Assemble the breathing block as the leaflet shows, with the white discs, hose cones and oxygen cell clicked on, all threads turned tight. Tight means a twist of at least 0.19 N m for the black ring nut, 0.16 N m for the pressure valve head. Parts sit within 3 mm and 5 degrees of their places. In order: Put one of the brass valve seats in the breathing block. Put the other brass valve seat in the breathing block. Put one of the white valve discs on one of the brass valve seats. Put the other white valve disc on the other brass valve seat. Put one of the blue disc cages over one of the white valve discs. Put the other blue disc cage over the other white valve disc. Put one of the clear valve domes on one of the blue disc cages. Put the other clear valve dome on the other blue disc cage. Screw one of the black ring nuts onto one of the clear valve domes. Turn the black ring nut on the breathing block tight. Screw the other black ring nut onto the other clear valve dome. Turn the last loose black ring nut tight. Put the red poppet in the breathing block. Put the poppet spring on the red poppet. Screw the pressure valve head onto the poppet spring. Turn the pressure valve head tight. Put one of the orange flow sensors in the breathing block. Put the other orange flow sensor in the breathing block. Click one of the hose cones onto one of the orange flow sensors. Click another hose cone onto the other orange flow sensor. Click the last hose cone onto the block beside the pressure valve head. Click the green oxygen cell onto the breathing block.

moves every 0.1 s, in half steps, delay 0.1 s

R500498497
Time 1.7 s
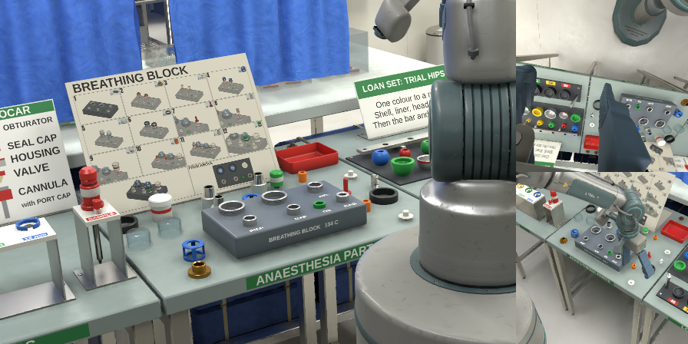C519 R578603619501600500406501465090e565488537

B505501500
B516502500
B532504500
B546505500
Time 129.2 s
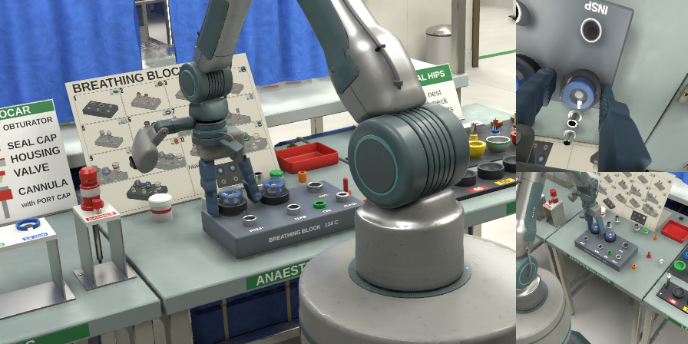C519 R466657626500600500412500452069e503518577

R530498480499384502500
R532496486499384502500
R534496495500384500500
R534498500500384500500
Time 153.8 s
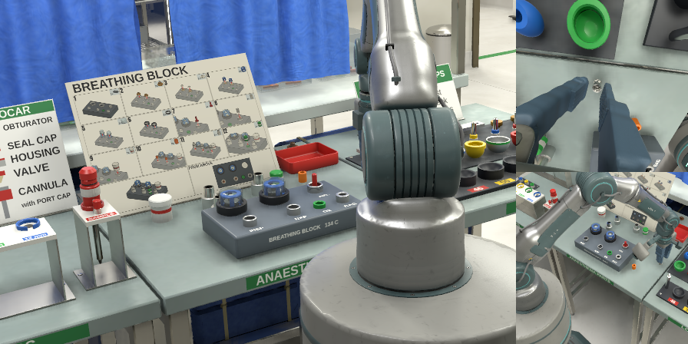C519 R548663679500600501529500404024e545535606

R498518499
R498512499
R498506499
hold
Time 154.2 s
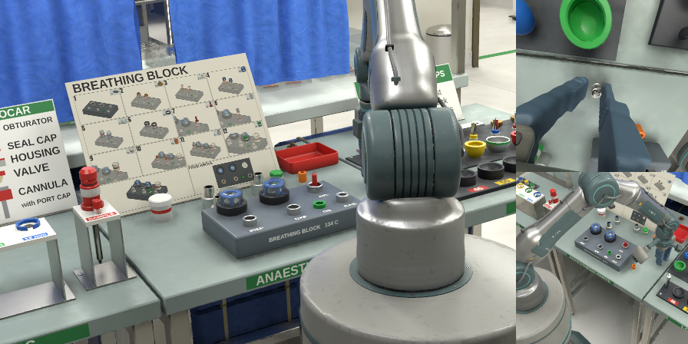C519 R548667679500600500529500404024e545538608

R498498499
R498496499500500500488
hold
hold
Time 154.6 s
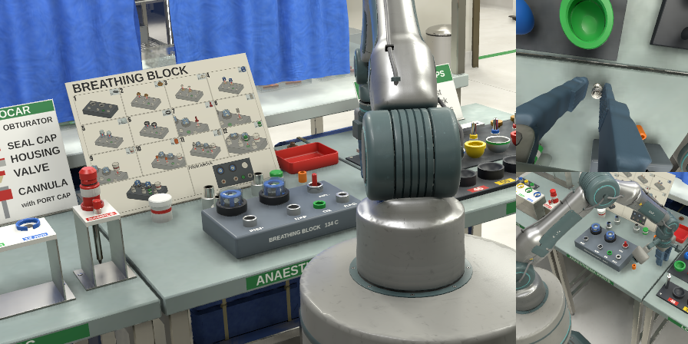C519 R548668679500600500529500404024e545538608

hold
hold
hold
hold
hold
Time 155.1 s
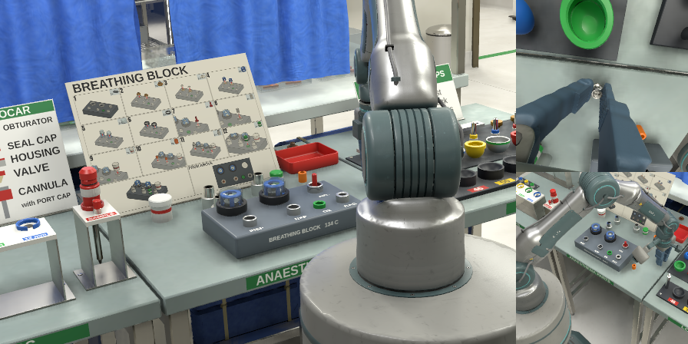C519 R548668679500600500529500404016e545538608

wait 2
R500492497
R500480497
R496462495
R488444489
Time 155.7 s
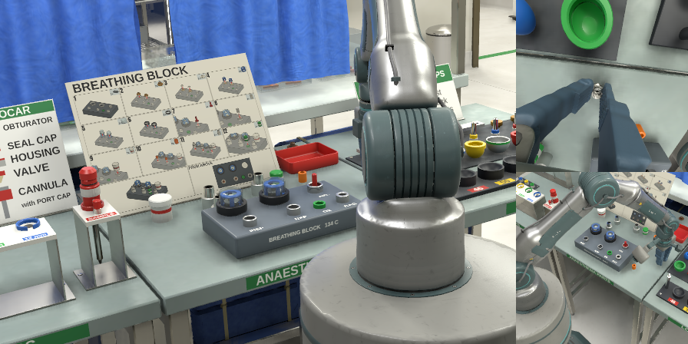C519 R548666679500600500529500404016e545537607

R473438473500496500500
R455442457500494500500
R438450443498490499500
R426456432497488500500
